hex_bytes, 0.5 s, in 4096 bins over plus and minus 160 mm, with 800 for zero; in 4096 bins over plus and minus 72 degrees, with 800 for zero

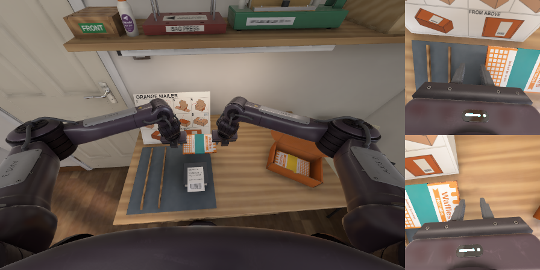R 99 578 408, 1 95 31, 100 -2 4, 35. L -131 578 397, -3 95 30, 100 1 6, 35. Base. Head 0 52. Camera 705, 0 79 62, 100 0 0

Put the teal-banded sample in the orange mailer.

8007F57FF800800800AA68007F5801800800800AAB8077CB7F1800800
